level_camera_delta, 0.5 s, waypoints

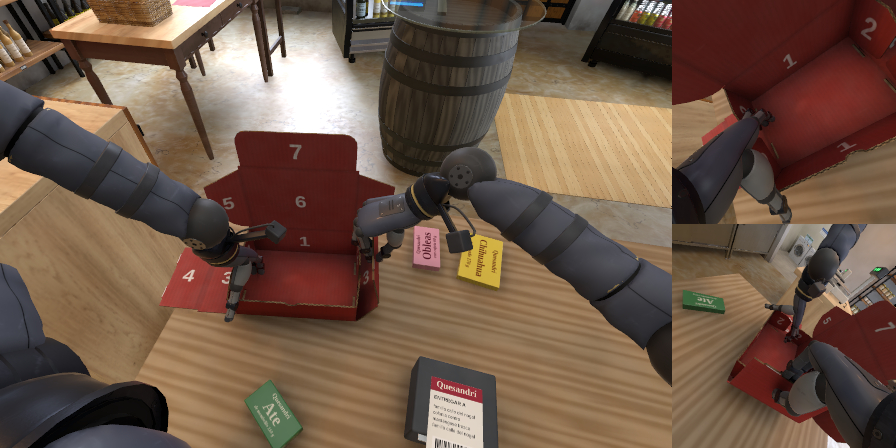R 63 491 340, -7 100 1, -100 -7 7, 0, tips 15 32 124, 21 46 124, 4 47 124, -13 47 122, -28 50 110. L -168 583 303, 5 87 -49, 0 -49 -87, 96, tips -8 12 119, 21 -130 106, 4 -129 104, -14 -132 103, -31 -125 84. Base. Head 20 50. Camera 1422, 0 76 65, 100 0 0

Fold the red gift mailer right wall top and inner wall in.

R442504506498501476500t501510497i499494497m499498499r501498499l500499500 L498510495492500499500t501499500i500500501m500499500r500500501l500499499 B500500500 E499500
